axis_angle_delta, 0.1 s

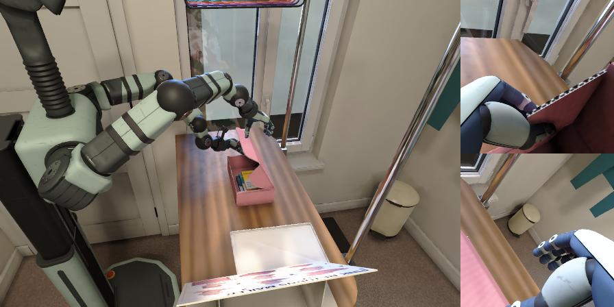R 639 -10 1127, -2 7 -100, 100 6 -1, 67, tips 13 0 105, 18 78 106, 3 79 106, -11 79 102. L 652 110 966, 77 -50 -39, -43 -86 26, 0, tips 13 -33 104, 15 -43 104, 2 -48 105, -10 -40 102. Base. Camera 246 -748 1661, 29 74 -60, 93 -36 1

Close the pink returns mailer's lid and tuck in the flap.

right position: 0.1 0.1 0.0; rotation: -0.46 0.70 -0.55 0.1; gripper: 6.7; thumb: 0.0 -0.1 0.0; index: 0.0 0.0 0.0; middle: 0.0 0.0 0.0; ring: 0.0 0.0 0.0
left position: -0.1 0.0 -0.4; rotation: -0.50 0.77 -0.39 0.7; thumb: 0.5 -2.9 -1.5; index: 0.2 1.0 -0.5; middle: 0.3 1.7 -1.0; ring: 0.0 -0.1 0.0
base: 0.0 0.0 0.0
